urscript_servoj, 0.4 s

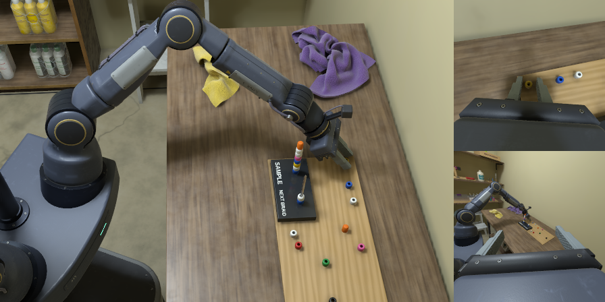R joints -75 -47 -60 88 11 78 100, 359 -314 394, 34 93 -14, 92 -29 27, 110. L joints 29 44 14 75 138 -20 12, 679 420 30, 64 8 -76, 12 -99 0, 29. Torso joints 468. Base. Camera 691 -465 1176, -21 56 -80, 94 35 0
servoj([-1.3047, -0.8190, -1.0453, 1.5423, 0.1891, 1.3668, 1.7431]) # right
rq_move(0) # right
servoj([0.5013, 0.7655, 0.2405, 1.3076, 2.4045, -0.3427, 0.2015]) # left
rq_move(188) # left
set_torso([0.468])
set_base([0.000, 0.000, 0.0000])

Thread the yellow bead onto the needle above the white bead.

servoj([0.5028, 0.7682, 0.2397, 1.3077, 2.4022, -0.3395, 0.2015]) # left
rq_move(235) # left
set_base([0.000, 0.000, -0.0004])
